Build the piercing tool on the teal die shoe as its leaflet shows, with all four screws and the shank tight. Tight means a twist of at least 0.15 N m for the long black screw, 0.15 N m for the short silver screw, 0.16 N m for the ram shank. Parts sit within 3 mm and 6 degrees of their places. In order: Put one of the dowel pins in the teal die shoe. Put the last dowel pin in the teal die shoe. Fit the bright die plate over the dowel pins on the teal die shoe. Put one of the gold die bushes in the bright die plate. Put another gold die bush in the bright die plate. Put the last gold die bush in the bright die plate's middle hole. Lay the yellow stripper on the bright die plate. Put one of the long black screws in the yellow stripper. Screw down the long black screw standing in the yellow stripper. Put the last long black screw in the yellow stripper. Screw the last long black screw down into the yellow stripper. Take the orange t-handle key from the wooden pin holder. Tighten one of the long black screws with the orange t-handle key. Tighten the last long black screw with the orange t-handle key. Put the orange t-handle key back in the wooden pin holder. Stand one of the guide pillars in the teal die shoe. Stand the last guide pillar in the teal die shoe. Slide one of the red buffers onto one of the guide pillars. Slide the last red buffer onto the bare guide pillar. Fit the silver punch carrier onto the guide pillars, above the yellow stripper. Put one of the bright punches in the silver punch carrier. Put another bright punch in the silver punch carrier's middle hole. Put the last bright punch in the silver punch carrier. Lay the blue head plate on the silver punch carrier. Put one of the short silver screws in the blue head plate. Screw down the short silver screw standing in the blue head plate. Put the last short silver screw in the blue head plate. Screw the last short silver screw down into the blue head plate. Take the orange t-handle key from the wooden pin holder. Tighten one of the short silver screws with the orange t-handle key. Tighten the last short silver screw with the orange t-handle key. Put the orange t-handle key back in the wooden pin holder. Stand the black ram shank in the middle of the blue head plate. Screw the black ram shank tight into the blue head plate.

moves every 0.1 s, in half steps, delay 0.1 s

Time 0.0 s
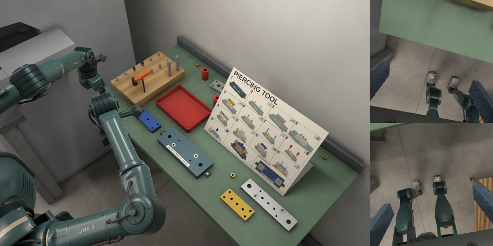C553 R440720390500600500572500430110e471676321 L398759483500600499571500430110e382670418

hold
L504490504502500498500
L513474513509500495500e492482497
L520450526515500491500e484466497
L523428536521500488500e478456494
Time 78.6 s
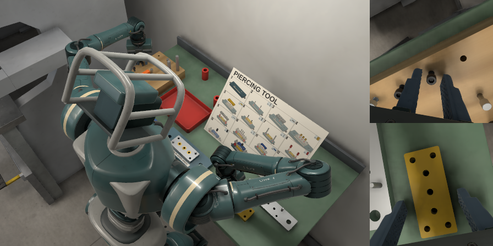C553 R536786377526593472427500432070e578700355 L438773546500600500600500505027e392707488

R500514500
R500504500
hold
hold
R500500500500498500460
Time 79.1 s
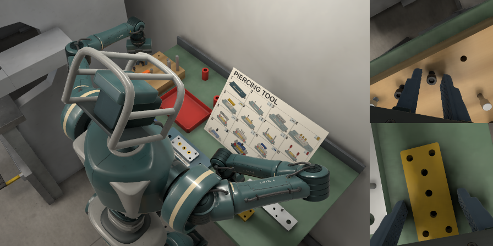C553 R536787377526593472427500432070e578703354 L438773546500600500600500505027e392707488

R500500500500498500460
R500500500500500500460
R500500500500500500460
R500500500500500500490
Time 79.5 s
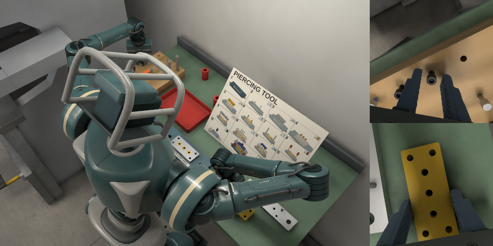C553 R536787377526593473427500431052e578703354 L438773546500600500600500505027e392707488

R500500500500500500490
R500496500500500500490
R500482502
R497462506
R490446525
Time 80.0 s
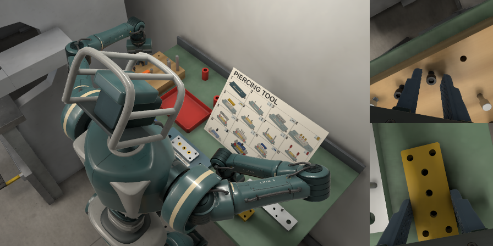C553 R536785377526593473427500431052e578701354 L438773546500600500600500505027e392707488

R482434547
R472440566
R463454579
R454468584
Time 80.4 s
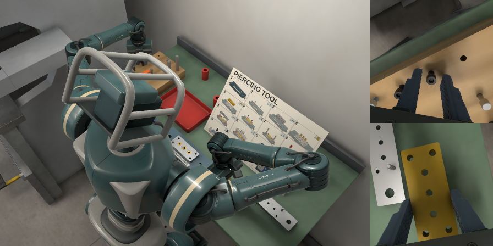C553 R531773389525593473427500431052e575695366 L438773546500600500600500505027e392707488

R450476584
R444482581e452492586
R440486579e444492583
R435490576
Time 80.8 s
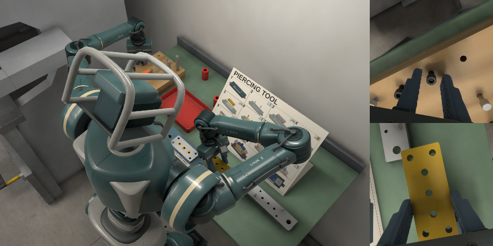C553 R519768407525593472427499431052e564693385 L438773546500600501600500505027e392707488

R429492572
R425496567
R422500563
R423504555
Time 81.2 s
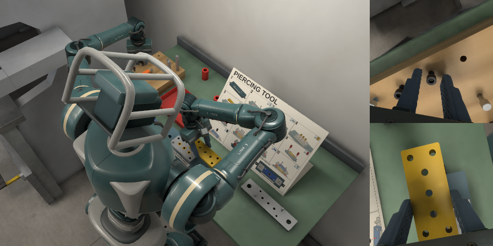C553 R502767422525593472427499431052e549696401 L438773546500600500600500505027e392707488

R427508548
R443510535
R462510523
R483506510
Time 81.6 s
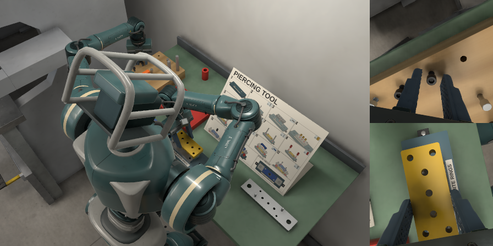C553 R488769432525593472427499431052e536699409 L438773546500600500600500505027e392707488

R496500502
hold
R500496500500502498500
hold
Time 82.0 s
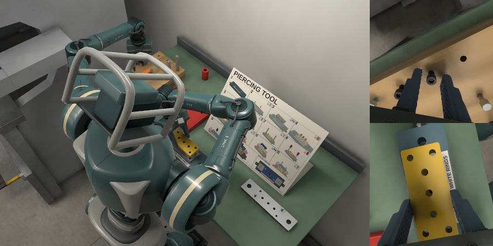C553 R486770432525593473427499431052e536699409 L438773546500600500600500505027e392707488

hold
R502510500498498500500
R502522498
R502522498
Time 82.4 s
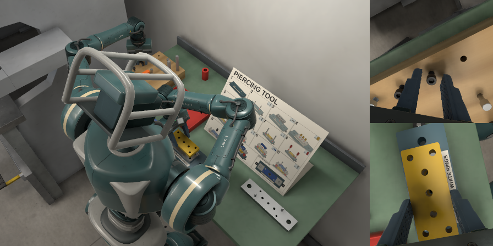C553 R486772432525593472427499431052e535701410 L438773546500600500600500505027e392707488

R500516500
R498516500
R500518500
R500510502
